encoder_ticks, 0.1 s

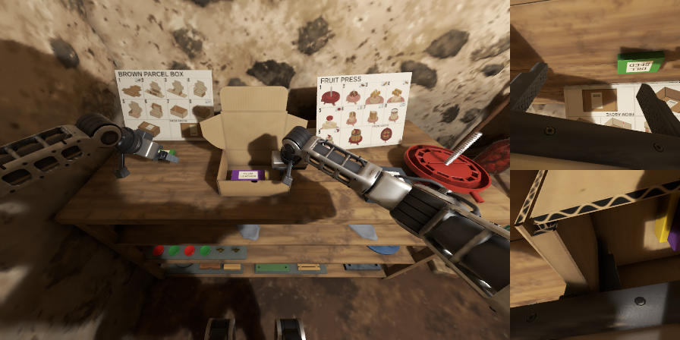R joints 55 21 -63 79 40 -81 49, 566 -110 823, 36 0 -93, 0 100 0, 9. L joints 60 61 -66 94 62 -55 14, 570 323 905, 58 -10 -81, 33 94 11, 105. Torso joints 405. Base. Head 0 45. Camera 121 0 1280, 71 0 -71, 0 -100 0
2674,2292,1336,2948,2507,1127,2601,9,2734,2742,1298,3121,2751,1418,2204,105,405,0,0,2048,2047,2560

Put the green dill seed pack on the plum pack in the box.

2674,2288,1336,2938,2514,1124,2596,4,2708,2729,1313,3056,2711,1474,2270,105,405,0,0,2048,2048,2560
